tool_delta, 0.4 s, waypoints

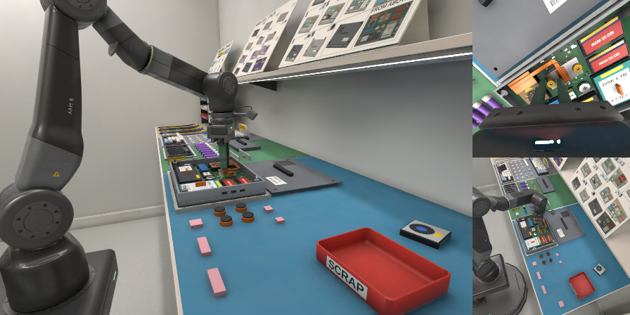R -41 206 751, 0 100 0, -18 0 -98, 22. Base. Camera 256, -1 24 97, 100 3 0

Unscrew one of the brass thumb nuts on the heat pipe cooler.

R500500500500500612500 B500500500
